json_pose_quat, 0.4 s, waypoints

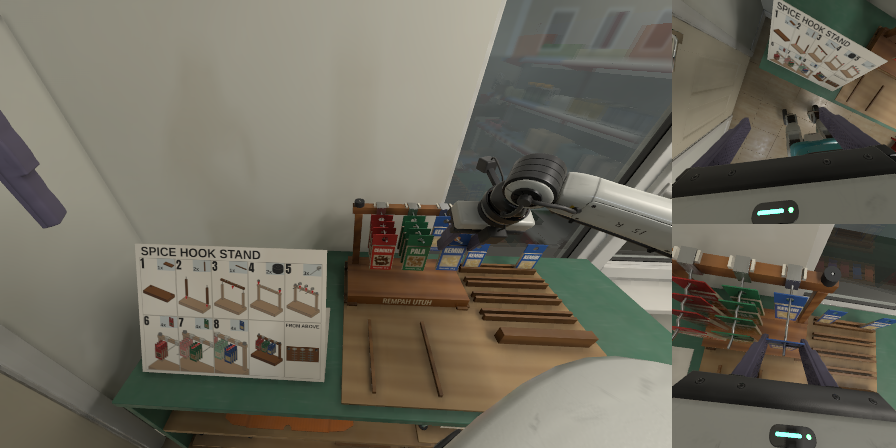R 379 -511 1009, 41 -26 -88, -54 -84 0, 58. L 414 150 1279, 0 0 -100, 0 -100 0, 128. Base. Head -30 36. Camera 146 -44 1386, 70 -41 -59, -50 -87 0
{"right": {"position": [0.379, -0.511, 1.009], "rotation": [0.071, 0.929, -0.275, 0.239], "gripper": 0.058}, "left": {"position": [0.414, 0.150, 1.279], "rotation": [0.000, 1.000, 0.000, 0.000], "gripper": 0.128}, "base": [0.000, 0.000, 0.000], "head": [-0.525, 0.628]}

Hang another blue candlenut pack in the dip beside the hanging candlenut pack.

{"right": {"position": [0.420, -0.538, 1.006], "rotation": [0.072, 0.928, -0.274, 0.242], "gripper": 0.054}, "head": [-0.523, 0.628]}
